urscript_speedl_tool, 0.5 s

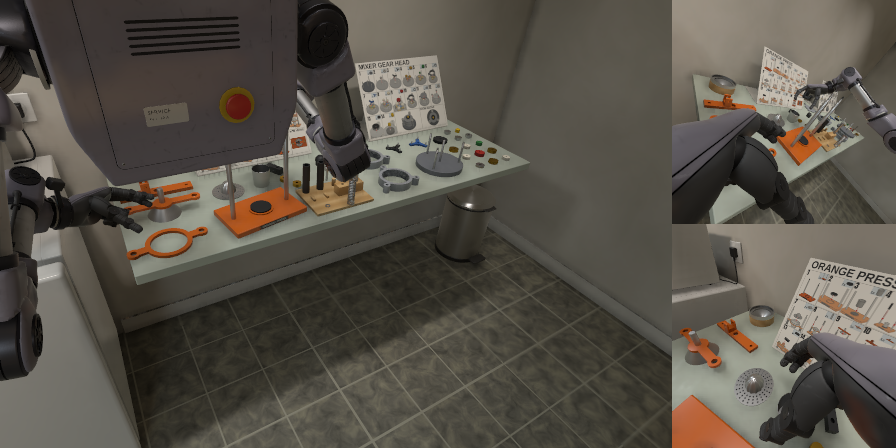R -209 557 1148, -22 89 -39, -77 9 63, 78, tips 15 0 124, 25 93 126, 5 94 125, -11 40 66, -27 38 60. L -385 528 741, 89 44 14, 19 -6 -98, 96, tips 15 12 123, 26 -105 124, 5 -106 125, -11 -40 66, -27 -37 60. Base. Camera 1479, 3 58 81, 100 -6 0

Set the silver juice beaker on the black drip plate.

speedl(in_tool([-0.137, 0.025, 0.049, -0.19, 0.42, 0.06]), a=5) # right
rq_move(48) # right
set_thumb([0.000, 0.000, 0.000]) # right
set_index([0.000, 0.000, 0.000]) # right
set_middle([0.000, 0.000, 0.000]) # right
set_ring([0.000, 0.000, 0.000]) # right
set_little([0.000, 0.000, 0.000]) # right
speedl(in_tool([0.000, 0.000, 0.000, 0.00, 0.00, 0.00]), a=5) # left
rq_move(0) # left
set_thumb([0.000, 0.000, 0.000]) # left
set_index([0.000, 0.000, 0.000]) # left
set_middle([0.000, 0.000, 0.000]) # left
set_ring([0.000, 0.000, 0.000]) # left
set_little([0.000, 0.000, 0.000]) # left
set_base([0.000, 0.000, 0.000])
